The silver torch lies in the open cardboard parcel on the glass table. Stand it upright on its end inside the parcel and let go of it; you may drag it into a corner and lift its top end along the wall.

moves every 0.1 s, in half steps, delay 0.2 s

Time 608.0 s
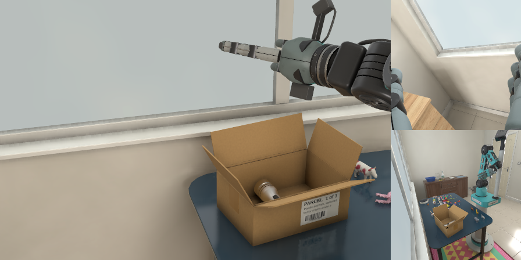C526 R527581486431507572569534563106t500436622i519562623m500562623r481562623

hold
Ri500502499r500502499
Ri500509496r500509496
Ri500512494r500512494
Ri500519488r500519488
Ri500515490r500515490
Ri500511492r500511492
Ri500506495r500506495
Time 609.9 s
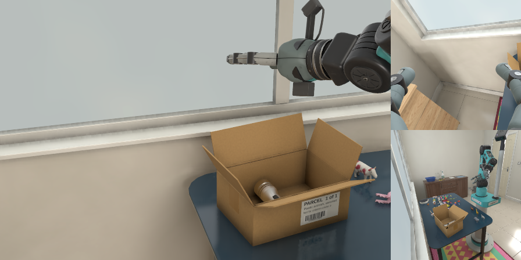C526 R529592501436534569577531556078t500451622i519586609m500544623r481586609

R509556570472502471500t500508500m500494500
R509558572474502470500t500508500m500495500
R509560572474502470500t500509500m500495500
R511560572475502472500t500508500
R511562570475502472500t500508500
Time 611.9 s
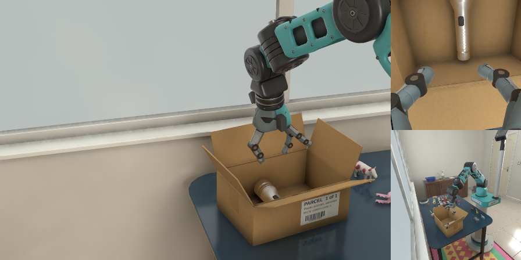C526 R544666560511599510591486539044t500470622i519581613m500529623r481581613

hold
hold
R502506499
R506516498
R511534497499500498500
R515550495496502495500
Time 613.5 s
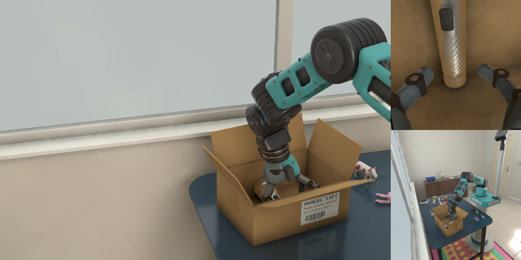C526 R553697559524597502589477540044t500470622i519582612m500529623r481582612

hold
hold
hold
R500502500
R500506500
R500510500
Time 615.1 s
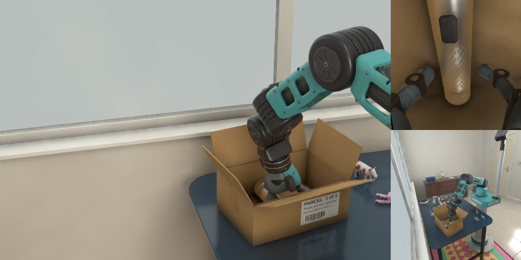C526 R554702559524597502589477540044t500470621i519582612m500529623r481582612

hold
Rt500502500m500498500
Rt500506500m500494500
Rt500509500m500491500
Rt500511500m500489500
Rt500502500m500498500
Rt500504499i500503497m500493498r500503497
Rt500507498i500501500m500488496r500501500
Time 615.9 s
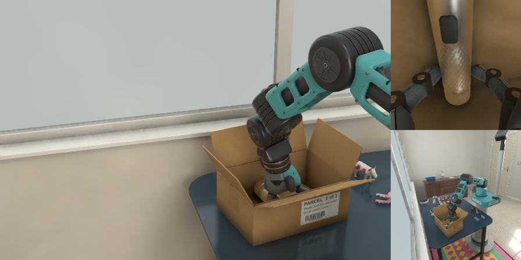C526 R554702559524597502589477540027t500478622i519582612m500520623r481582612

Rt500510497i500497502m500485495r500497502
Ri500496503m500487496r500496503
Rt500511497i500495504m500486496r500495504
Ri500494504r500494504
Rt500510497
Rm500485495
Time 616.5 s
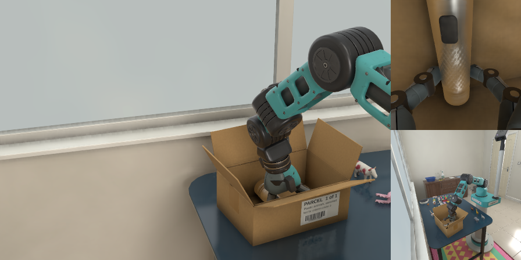C526 R554702559524597502589477540024t500480621i519575617m500518623r481575617

R500496500i500496502r500496502
R500488500i500496502r500496502
R500478500i500495502r500495502
R500466500499500502500i500496502r500496502
R501454502499500504500i500495502r500495502
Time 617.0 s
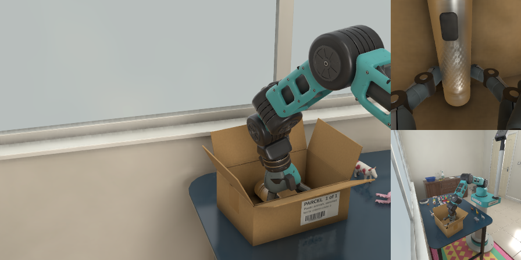C526 R554699559524597502589477540024t500480621i519569620m500518623r481569620

R501444504500500508500
R499440504502498514500
R500442506503498518500
R500448506504498520500
R499452509504500522500
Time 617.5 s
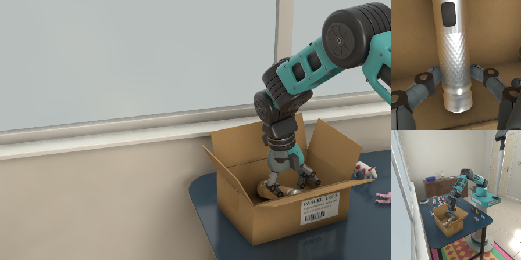C526 R553685560513599504590487541024t500480621i519565622m500518623r481565622

R496456514504500522500
R493460519504500520500
R491464526503500516500
R488470529
R486478529
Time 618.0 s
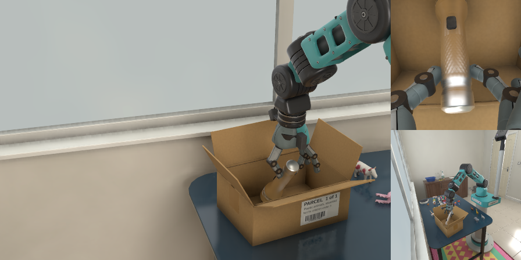C526 R552674565496600507591500540024t500480621i519565622m500518623r481565622

R489488524
R495496516
R496498507
R499498502
hold
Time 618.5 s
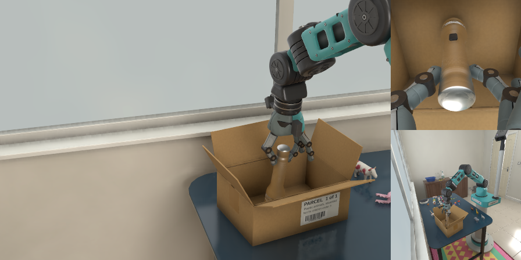C526 R550672569496600507591501540024t500480621i519565622m500518623r481565622

hold
Rt500508498m500488496
R500498500499500498500t500506498m500490496
R500500500497500497500m500491497
R500502500495500497500t500505499i500501500m500492498r500501500
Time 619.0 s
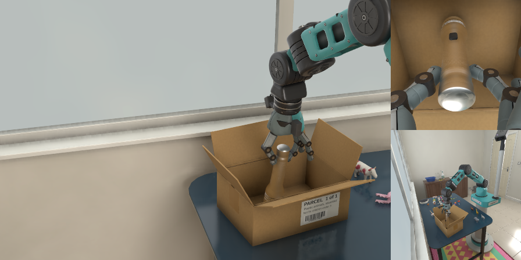C526 R550672569497600507591500540024t500480621i519565622m500518623r481565622

R501502502493500498500i500502499m500493498r500502499
R501502502t500504499i500503499r500503499
R500504500i500504498m500494498r500504498
R499504498i500504498r500504498
R500504500i500504498r500504498
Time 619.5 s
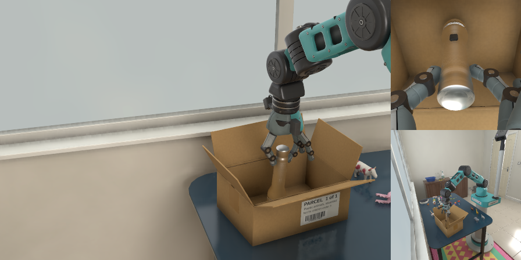C526 R550673570498600503592500540025t500479622i519569620m500519623r481569620

R500504500t500504499
R500504500i500503499r500503499
R500498500i500502499r500502499
hold
hold
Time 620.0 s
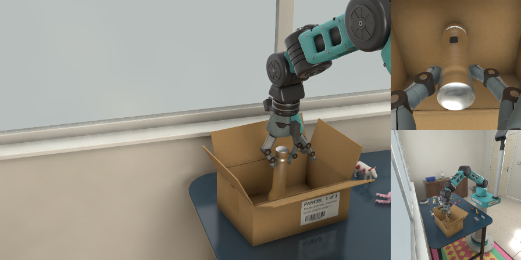C526 R550674570498600503591500540025t500479622i519573618m500519623r481573618

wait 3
R500500500t500503499m500496499
Rt500501500m500499500
Rt500499500m500501500
hold
Rt500499500m500501500
Rt500499500
Rt500496500m500503500
Rt500493500i500504497m500507500r500504497
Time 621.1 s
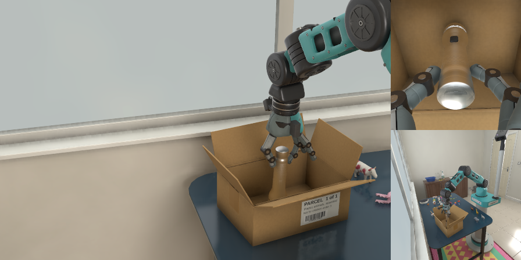C526 R550674570498600503591500540028t500478622i519573618m500520623r481573618

Rt500491500i500508494m500508500r500508494
Rt500494500i500510493r500510493
Rm500504500
Ri500505496r500505496
R500498500i500503497r500503497
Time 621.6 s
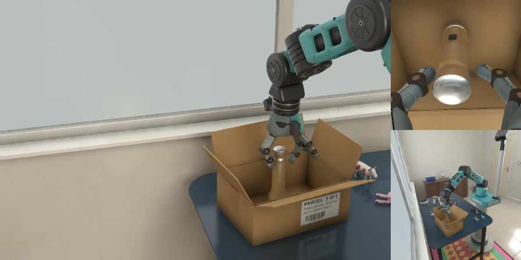C526 R550674570498600503591500540044t500470622i519583611m500528623r481583611

R500490500t500496500i500502498m500504500
R500480500t500498500m500502500
R501464498505500503500t500496500m500504500
R502452493510500505500t500499500m500501500
R507438488515500508500t500495500m500504500
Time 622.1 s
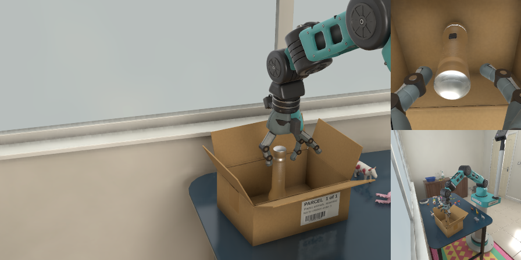C526 R550671570498600503592500540049t500468622i519585609m500531623r481586609

R509430483518500511500t500498500m500501500
R514428477521500513500t500495500m500504500
R517434472518500511500t500498500m500502500
R518446469516500510500t500496500m500505500
R517458472513500509500t500498500m500502500
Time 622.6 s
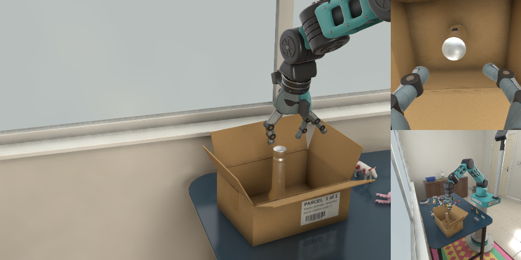C526 R552652564488597521591502541057t500463622i519586609m500535623r481586608

R513472479510500505500t500495500m500504500
R508482485507500502500t500493500m500507500
Rt500490500m500510500
R501496498
hold
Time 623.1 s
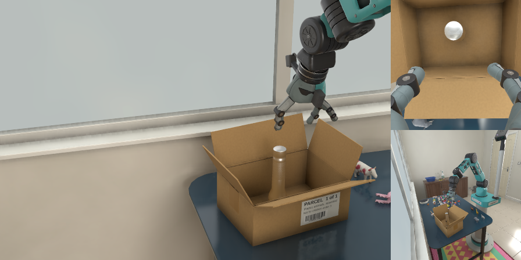C526 R555645560484594529591503541069t500458622i519586609m500541623r481586608

hold
hold
hold
hold
hold
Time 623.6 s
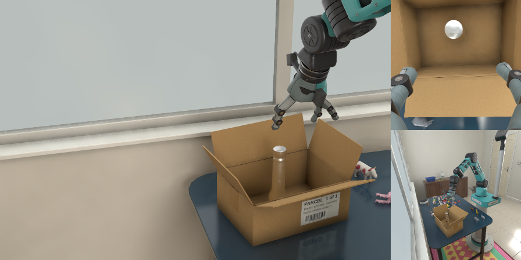C526 R555645560484595529591503541081t500452622i519586609m500547623r481586608

hold
hold
hold
hold
hold
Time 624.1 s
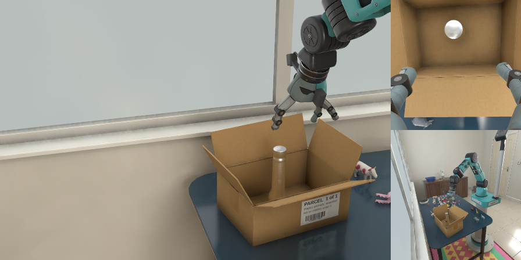C526 R555645560484595529591503541081t500451622i519586609m500547623r481586608

done
